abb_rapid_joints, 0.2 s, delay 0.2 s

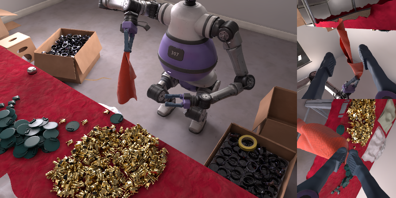R joints 113 26 -86 95 -100 69 -34, 575 -25 1003, 62 33 -71, 70 18 70, 1. L joints -4 32 -15 108 117 -32 -86, 471 148 687, 58 -82 3, 82 58 0, 47. Torso joints 22. Camera 1278 643 1590, -57 -45 -69, -60 80 -2
T_ROB_R: MoveAbsJ [112.6,25.8,-85.8,94.9,-99.7,69.4,-33.5], vmax, fine, tool0;
T_ROB_R: g_MoveTo 1.4;
T_ROB_L: MoveAbsJ [-3.9,32.4,-15.5,108.2,116.9,-32.3,-85.6], vmax, fine, tool0;
T_ROB_L: g_MoveTo 47.4;
Set_torso [22.1];

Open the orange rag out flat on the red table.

T_ROB_R: MoveAbsJ [112.7,25.6,-85.8,94.6,-99.8,69.5,-33.5], vmax, fine, tool0;
T_ROB_R: g_MoveTo 0.0;
T_ROB_L: MoveAbsJ [-3.8,32.4,-15.5,108.2,116.9,-32.3,-85.5], vmax, fine, tool0;
